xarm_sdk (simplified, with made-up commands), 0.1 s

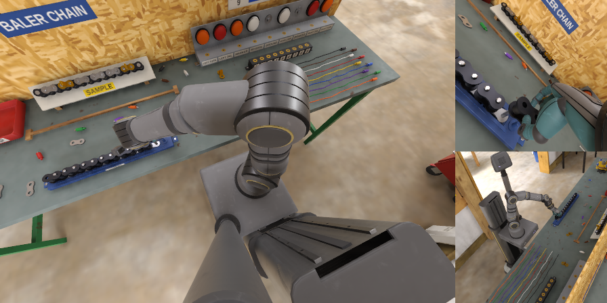R 334 289 81, 0 0 -100, 100 0 0, 10, tips 15 23 90, 15 53 92, 5 38 53. Base. Camera -9 139 578, 34 -14 -93, -37 -93 0
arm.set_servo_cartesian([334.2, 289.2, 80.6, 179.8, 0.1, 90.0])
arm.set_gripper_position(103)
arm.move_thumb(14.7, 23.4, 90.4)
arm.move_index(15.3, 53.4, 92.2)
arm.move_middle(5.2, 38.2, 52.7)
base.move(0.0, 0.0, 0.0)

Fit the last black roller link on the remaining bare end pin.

arm.set_servo_cartesian([332.9, 293.0, 76.9, 180.2, 0.0, 90.4])
arm.set_gripper_position(0)
arm.move_thumb(15.0, 28.8, 88.0)
arm.move_index(16.2, 44.9, 88.4)
arm.move_middle(5.2, 37.7, 53.0)
base.move(-0.1, 0.1, 0.0)
